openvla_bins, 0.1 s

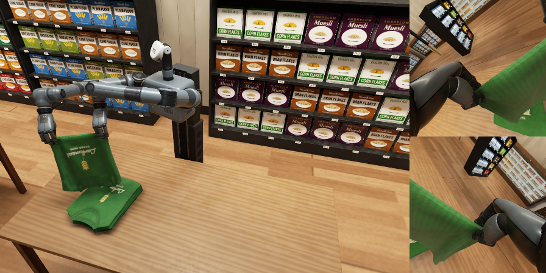R -729 22 1340, 0 81 59, 19 58 -79, 3, tips 12 32 123, 24 50 125, 6 52 127, -13 47 121. L -516 -4 1377, 0 81 59, -19 -58 79, 3, tips 18 -31 124, 24 -49 125, 6 -51 126, -13 -48 121. Base. Camera 1253, 0 -80 -60

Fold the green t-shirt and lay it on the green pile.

128 129 127 127 129 129 0 128 128 128 128 128 128 128 128 128 128 128 128 128 130 125 126 129 128 0 128 128 128 128 128 128 128 128 128 128 128 128 128 128 128
